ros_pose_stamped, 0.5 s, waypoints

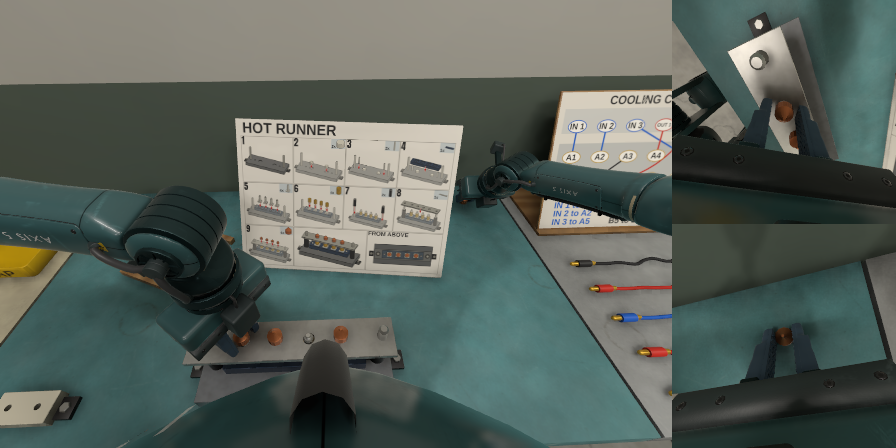R 675 -364 18, 59 0 -81, 1 -100 0, 20. L 278 123 121, 0 0 -100, 82 -57 0, 29. Base. Camera 110 -3 504, 70 -2 -71, -3 -100 0
right_pose: {position: {x: 0.6754, y: -0.3638, z: 0.0183}, orientation: {x: -0.951, y: -0.004, z: -0.308, w: 0.001}}
right_gripper: {position: 0.0198}
left_pose: {position: {x: 0.2775, y: 0.1233, z: 0.1210}, orientation: {x: 0.885, y: 0.465, z: 0.001, w: 0.002}}
left_gripper: {position: 0.0288}
base: {forward: 0.0000, left: 0.0000, turn_left: 0.000}

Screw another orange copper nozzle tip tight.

right_pose: {position: {x: 0.6755, y: -0.3639, z: 0.0184}, orientation: {x: -0.951, y: -0.004, z: -0.309, w: 0.001}}
right_gripper: {position: 0.0000}
left_pose: {position: {x: 0.2772, y: 0.1231, z: 0.1203}, orientation: {x: 0.871, y: 0.491, z: 0.002, w: 0.002}}
left_gripper: {position: 0.0017}
base: {forward: -0.0002, left: 0.0000, turn_left: 0.000}
